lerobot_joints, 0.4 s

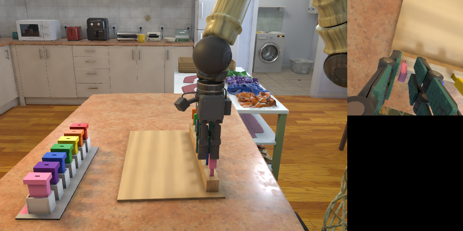R joints 155 15 -4 122 -21 -33 46, 602 -329 122, 0 0 -100, -61 -79 0, 24. Torso joints 649. Base. Camera 1112 126 454, -62 -71 -34, -75 66 1
{"j1.pos": 155.2, "j2.pos": 14.6, "j3.pos": -4.3, "j4.pos": 122.5, "j5.pos": -21.1, "j6.pos": -33.0, "j7.pos": 45.6, "grip.pos": 21, "t1.pos": 649.4, "forward.pos": 0.0, "left.pos": 0.0, "turn_left.pos": 0.0}

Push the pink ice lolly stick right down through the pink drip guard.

{"j1.pos": 152.9, "j2.pos": 14.3, "j3.pos": -4.5, "j4.pos": 122.8, "j5.pos": -21.3, "j6.pos": -30.3, "j7.pos": 45.6, "grip.pos": 21, "t1.pos": 649.5, "forward.pos": 0.0, "left.pos": 0.0, "turn_left.pos": 0.0}
